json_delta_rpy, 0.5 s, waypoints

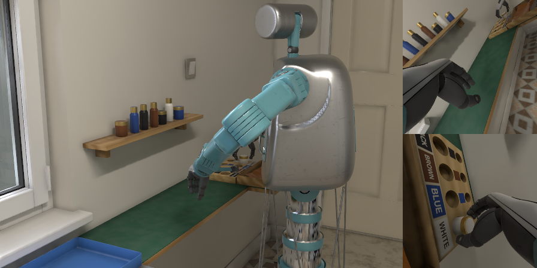R 311 -612 57, 9 -36 -93, 97 26 0, 55, tips 15 12 124, 21 82 125, 4 82 125. L 344 199 143, 15 -21 -97, -56 79 -26, 26, tips 15 -27 124, 21 -67 125, 4 -68 125. Base. Camera -33 1699 678, 23 -95 -21, -97 -23 -1

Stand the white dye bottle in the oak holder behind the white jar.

{"right": {"position": {"x": -0.1, "y": -0.1, "z": 23.1}, "rotation": {"roll": -0.1, "pitch": 0.0, "yaw": -0.7}, "grip": 0.58, "thumb": {"thumb_x": 0.1, "thumb_y": -0.2, "thumb_z": 0.0}, "index": {"index_x": 0.0, "index_y": 0.3, "index_z": 0.0}, "middle": {"middle_x": 0.1, "middle_y": 0.1, "middle_z": 0.0}}, "left": {"position": {"x": 0.0, "y": -0.1, "z": -0.3}, "grip": 0.28, "thumb": {"thumb_x": -0.1, "thumb_y": 0.2, "thumb_z": 0.0}, "index": {"index_x": 0.0, "index_y": -0.3, "index_z": 0.4}, "middle": {"middle_x": 0.0, "middle_y": 0.5, "middle_z": 0.0}}, "base": {"forward": -0.1, "left": -0.2, "turn_left": 0.0}}
